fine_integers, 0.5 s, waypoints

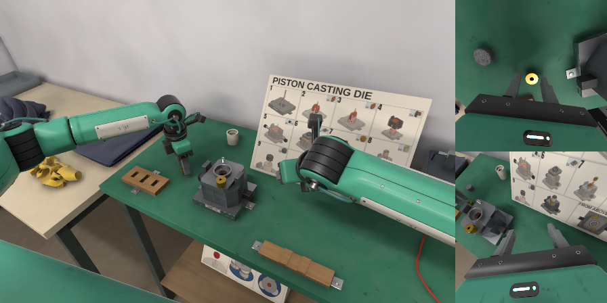R 605 -149 152, 62 29 -73, 43 -90 0, 70. L 681 215 32, 0 0 -100, -67 -74 0, 42. Base. Camera 89 -202 622, 73 32 -61, 34 -94 -9
60480,-14870,15191,-27106,-6076,-10704,7041,68132,21457,3164,-29321,11246,17,4190,0,0,0

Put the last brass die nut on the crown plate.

60473,-14880,15199,-27102,-6074,-10705,7041,68109,21374,2420,-29313,11259,-2,190,5,0,0
